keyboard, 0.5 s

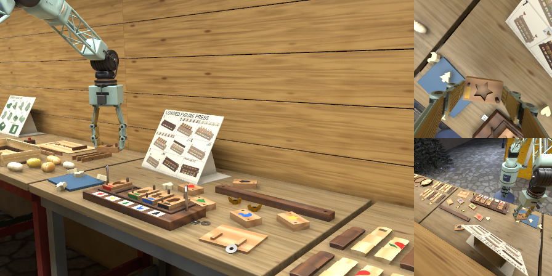R -407 308 1642, 0 100 2, 99 0 -14, 91. Base. Camera 1306, 0 17 98, 100 1 0

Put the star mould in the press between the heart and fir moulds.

> d56 s116 q24 x10
